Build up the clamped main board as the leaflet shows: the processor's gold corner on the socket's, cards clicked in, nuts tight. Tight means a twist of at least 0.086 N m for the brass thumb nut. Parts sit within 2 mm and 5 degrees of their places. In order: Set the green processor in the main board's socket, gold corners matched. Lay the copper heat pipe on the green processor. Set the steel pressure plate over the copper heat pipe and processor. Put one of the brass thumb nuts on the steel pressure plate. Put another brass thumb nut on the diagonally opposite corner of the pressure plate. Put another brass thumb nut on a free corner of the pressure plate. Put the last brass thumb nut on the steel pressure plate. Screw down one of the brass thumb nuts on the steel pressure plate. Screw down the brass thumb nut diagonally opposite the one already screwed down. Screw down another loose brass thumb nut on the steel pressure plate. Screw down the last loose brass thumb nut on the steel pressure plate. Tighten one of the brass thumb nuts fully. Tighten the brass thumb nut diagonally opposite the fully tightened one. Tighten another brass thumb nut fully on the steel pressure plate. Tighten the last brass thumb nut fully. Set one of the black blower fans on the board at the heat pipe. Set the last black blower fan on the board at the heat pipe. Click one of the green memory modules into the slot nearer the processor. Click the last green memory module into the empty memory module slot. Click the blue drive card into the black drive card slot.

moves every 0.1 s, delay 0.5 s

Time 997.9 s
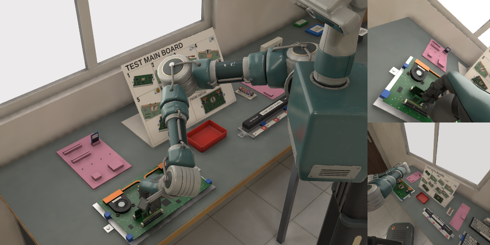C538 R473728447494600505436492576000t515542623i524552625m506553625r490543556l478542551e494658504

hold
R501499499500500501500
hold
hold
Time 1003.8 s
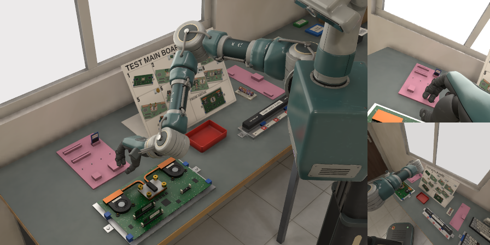C538 R449721485461592501440474576018t515530624i524563625m506563625r490540566l478540559e506646535

R470501546503501489500
R473502540502501489500
R479501531502501491500
R487503520501501494500
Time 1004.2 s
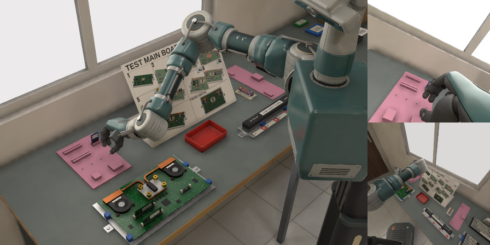C538 R435721507465593508441471575018t515530624i524563625m506564625r490540566l478540559e511642542

R493501510
R498499503501500499500
R501499500
hold
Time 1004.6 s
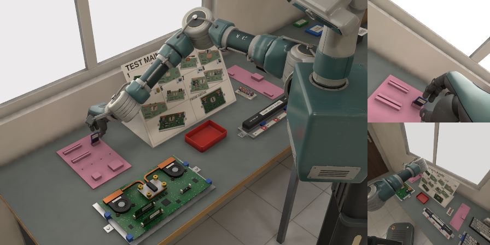C538 R423722527481597513438478575018t515530624i524563625m506564625r490540566l478540559e510640541

hold
R501504499499501500500
R501510498498501499500
R501517498498501499500
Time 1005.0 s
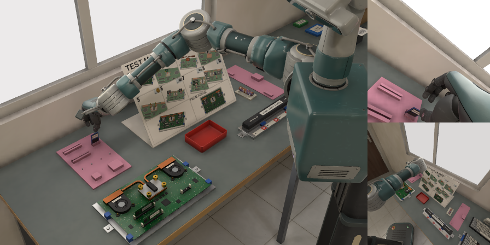C538 R419723533487598514437481575018t515530624i524563625m506564625r490540566l478540559e509641540

R501521499498501499500
R501519499
R501514499
R501508499
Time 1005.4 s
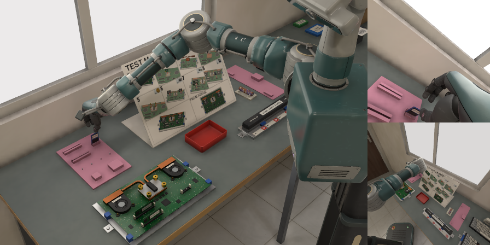C538 R419724533487598514438481576018t515530624i524563625m506564625r490540566l478540559e509642539

R501504499
R501501499
hold
hold
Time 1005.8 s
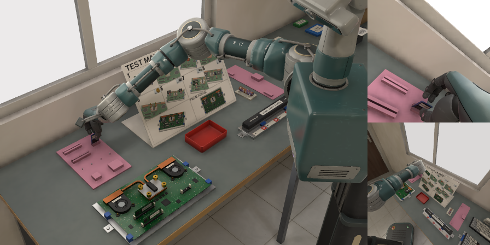C538 R419732533489599512438484577018t515530624i524563625m506564625r490540566l478540559e507646537

hold
hold
hold
hold
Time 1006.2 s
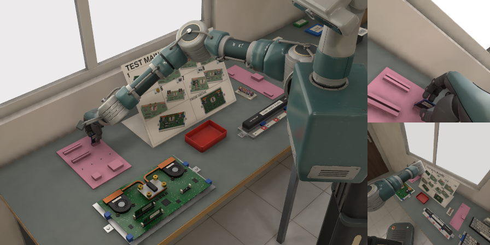C538 R419734533489599512438484577018t515530624i524563625m506564625r490540566l478540559e507648537

hold
Rt500505500i500496500m500496500
hold
Rt500505500i500496500m500496500
Rt500504500i500496500m500496500
Rt500504500i500496500m500496500
Rt500504500i500496500m500495500
Rt500504500i500495500m500495500
Rt500504500i500495500m500495500
Rt500501500i500499500m500499500
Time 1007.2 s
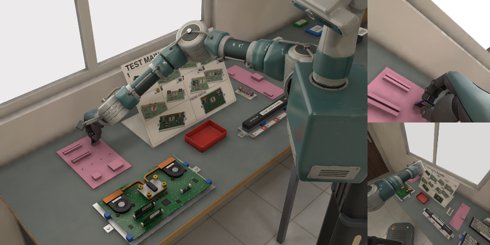C538 R419734533489599512438484577009t515535624i524559625m506559625r490540566l478540559e507648537

Rt502517493i498494497m500493496r500500499l501500499
Rt504532483i496487493m499486491r500500497l501500497
R501499499t506540475i495481490m498480487
Rt506538476r500500497
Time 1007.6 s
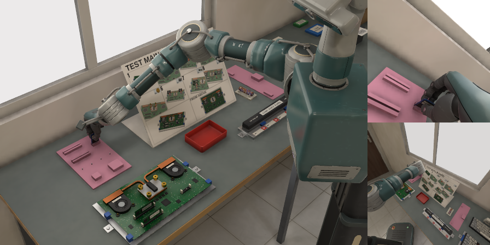C538 R419734533489599512438484577000t515539625i524554625m506554626r490540566l478540559e507648537

R501497499t506538477i496480490m496479487r500500497l500500498
R501494499l500500498
R502489499r500500497l501501498
R502483498r500501497l501501498e502488503
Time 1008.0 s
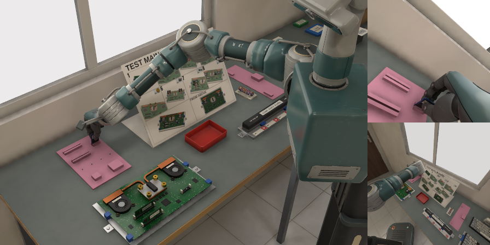C538 R419734533489599512438484577000t515542623i522553625m508554625r490540564l479540557e507648537

R504478493500499502500
R509475485500499504500r500501497l500500498
R520475475500500508500
R530476465500499511500
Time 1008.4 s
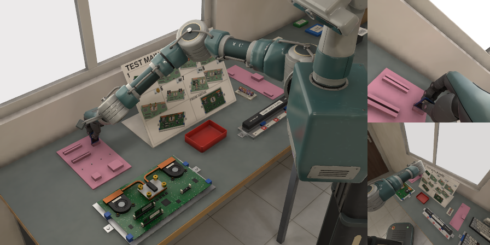C538 R419733533489599512438484577000t515542623i523553625m507553625r490540561l479540555e507648537

R540480460499499513500r500501499l500501499e512493514
R545484460498499514500e512497513
R549489461498499512500e509502509
R552493462498499508500e506505506
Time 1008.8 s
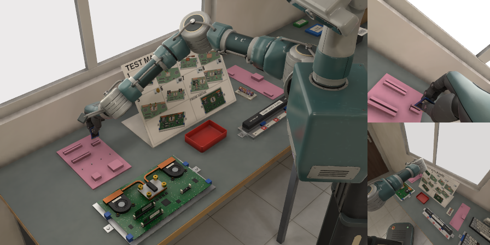C538 R421724529485598511438482576000t515542623i523553625m507553625r490541558l479541552e509642540

R553495464498499504500e502505502
R553497465497499500500e499504499
R554500466498499496500e495505496
R554502466498500492500e490508489
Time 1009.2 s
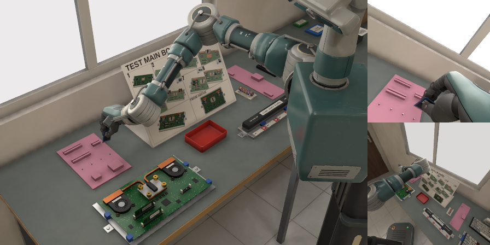C538 R437716513466594509441472576000t515542623i523553625m507553625r490542556l478541551e515639546

R553506467499500489500e487511486
R552507467500500486500e484512483
R550510469500500484500e483514478
R546513471501500484500e483517477
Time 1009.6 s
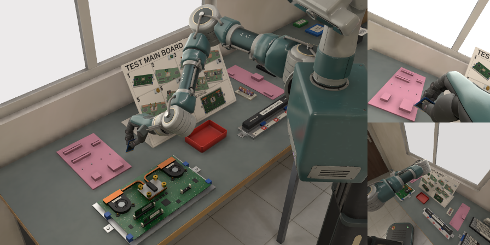C538 R459714498462592505442472576000t515542623i523553625m507553625r490542556l478542551e516641547

R538515475501500487500e485518477
R529517481501500490500
R518515487501500494500
R509512493501500497500
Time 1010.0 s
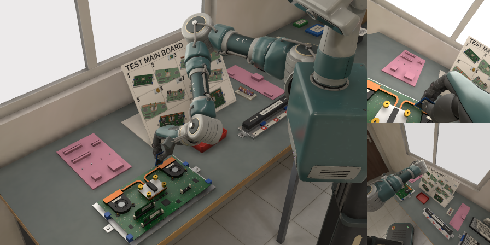C538 R481717485476597504438482576000t515542623i523553625m507553625r490542556l478542551e510645541

R504507497500500498500
R501503499
hold
hold
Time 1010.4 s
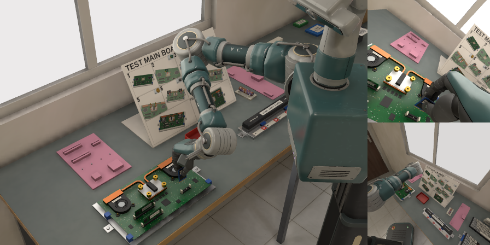C538 R496723476493600505436491576000t515542623i523553625m507553625r490542556l478542551e504652532

Rt506537477m497479486r499501499
hold
hold
R501500499
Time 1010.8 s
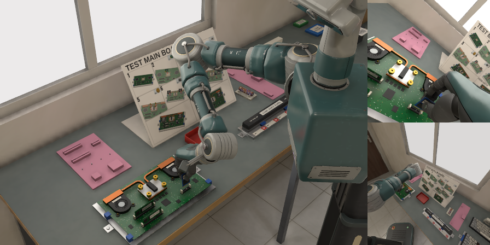C538 R497726475495600505436493576000t515542623i523553625m507553625r490542556l478542551e503655530

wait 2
R501501498501499501500
R501502498502499503500
R502503498504498504500
R503503497505497504500
R502503497504497504500
